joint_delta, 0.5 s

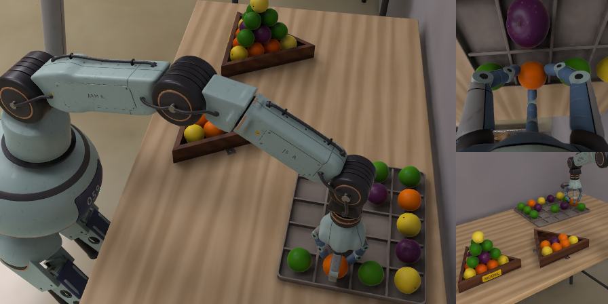R joints 9 61 45 2 66 24, 658 -105 47, 0 0 -100, 84 -54 0, 46, tips 0 -30 146, 27 16 146, -27 16 146. Torso joints 263. Base. Camera 614 -895 1113, -17 69 -70, 97 24 0

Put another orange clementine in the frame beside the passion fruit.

R485420580506507499485t500508497i490494497m511493496 B500500500
